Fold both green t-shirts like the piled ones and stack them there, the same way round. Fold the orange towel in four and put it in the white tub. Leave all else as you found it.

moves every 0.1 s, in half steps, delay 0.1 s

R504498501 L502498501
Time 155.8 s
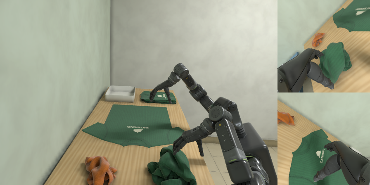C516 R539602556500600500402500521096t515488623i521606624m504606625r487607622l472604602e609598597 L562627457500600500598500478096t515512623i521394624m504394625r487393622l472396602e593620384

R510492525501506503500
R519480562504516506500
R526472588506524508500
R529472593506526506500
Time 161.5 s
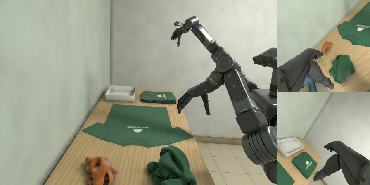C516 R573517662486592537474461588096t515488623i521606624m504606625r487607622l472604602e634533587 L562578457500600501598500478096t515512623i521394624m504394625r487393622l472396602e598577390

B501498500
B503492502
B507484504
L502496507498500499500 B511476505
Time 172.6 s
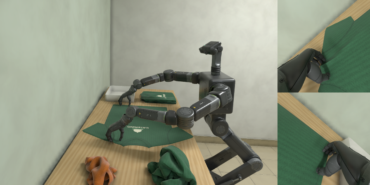C516 R478663696500600500400500505060t515510625i521585626m504584625r488585622l472586609e576596718 L471663543500600500600500495043t515483624i521425625m504425625r488431621l472428609e569610513

Rt501518498i500491499m500495499r500496500 Li500498500m500498500r500493500l501493500
R503500499t501517497i500491499m500494499r500497500l500498500 Lr500493500
Rt500512498i500492500m500493500r500494500l500495500 Lt500498500i500501500m500501500r500499500l500499500
Rt500504500m500494500r500493500l500493500 Lt500495500i500503500r500506500l500506500
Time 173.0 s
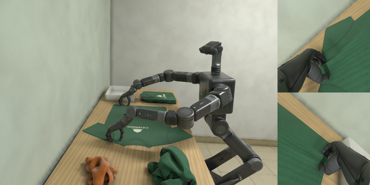C516 R478664696500600500400500505040t516524623i521578625m504580624r488580622l472582609e576596718 L471663543500600500600500495044t515483624i521424625m504424625r488424622l473422609e569611513

Rt499499501r500493500l500493500 Lt501488498i500507499m500504499
Rt499497501m500497500r500494500l500494500 Lt501482497i500510498m500505499
Rm500497501l500496500 Lt501483497i500510498m500505499r500503500l500503500
Rt500497501m500499501r499499500l500499500 Lt501484496i500510498m500506499r500503500l500503500
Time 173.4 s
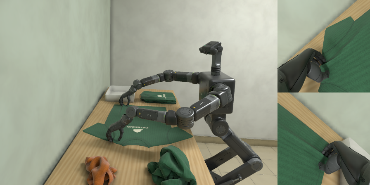C516 R478664696500600500400500505032t515527623i520574625m504574624r488572622l472574609e575596718 L471664543500600500600500495029t516473623i521430625m504428624r488430622l473428609e569611513

Rt500494501i500501500m500501501r499503500l500503500 Lt500493499i500505500r500504500l500505500
R502500501t500492501i501502500m500503500r500506500l500506500 Lt500501501i500502500m500504500r500505500l500505500
Lt498518504i500491502m500496501r500496500l500496500
Rt500494500m499503500 Li500489502l500494500
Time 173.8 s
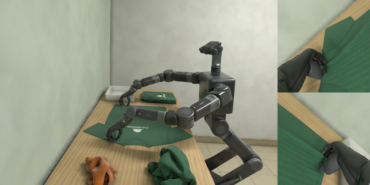C516 R478664696500600500400500505036t515522624i521574625m504573625r487573622l472575609e575596718 L471664543500600500600500495009t516460620i521438624m504433624r488434622l472432609e569611513

Rt500495500i500501500 Li500491501r500494500
Ri500501501m499502501 Lt500506501i500495501
hold
R502498501
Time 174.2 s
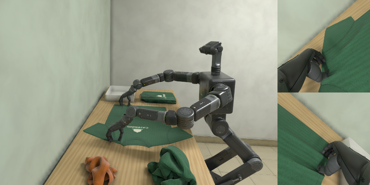C516 R477664696500600500400500505044t515517624i521575625m504576625r488576622l472578609e575596718 L471664543500600500600500495033t515477624i521429625m504429625r487429622l472427609e569611513

Rt499499501i500501500m500501500
hold
Rt499500501 L502498501
Rt500501500
